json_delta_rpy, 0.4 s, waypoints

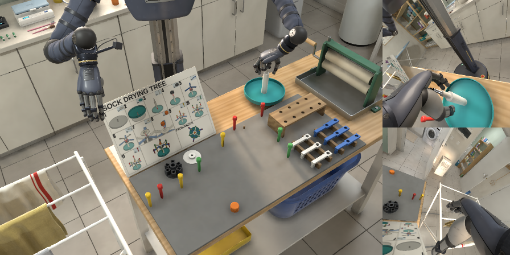R 546 -240 1195, 0 0 -100, 100 0 0, 96, tips 15 -12 123, 21 106 124, 4 106 125, -13 107 122, -28 104 102. L 208 435 1000, 0 0 -100, 29 96 0, 47, tips 13 -17 124, 24 -78 126, 6 -79 126, -10 -41 59, -22 -40 54. Base. Camera 1489 -6 1984, -71 5 -71, 12 99 -5

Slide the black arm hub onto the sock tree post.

{"right": {"position": {"x": -0.1, "y": -0.6, "z": 0.3}, "thumb": {"thumb_x": 0.0, "thumb_y": 0.1, "thumb_z": 0.0}, "index": {"index_x": 0.0, "index_y": -0.1, "index_z": 0.0}, "ring": {"ring_x": 0.0, "ring_y": -0.1, "ring_z": 0.0}}, "left": {"position": {"x": -0.5, "y": -0.5, "z": -0.4}, "rotation": {"roll": -0.2, "pitch": 0.2, "yaw": -0.4}, "grip": 0.61, "thumb": {"thumb_x": 0.7, "thumb_y": 7.0, "thumb_z": 0.0}, "index": {"index_x": -0.2, "index_y": -5.4, "index_z": 0.0}, "middle": {"middle_x": 1.0, "middle_y": -5.0, "middle_z": -1.0}, "ring": {"ring_x": 0.0, "ring_y": 1.0, "ring_z": 5.8}, "little": {"little_x": 0.9, "little_y": 0.8, "little_z": 3.1}}, "base": {"forward": 0.1, "left": 0.1, "turn_left": 0.0}}
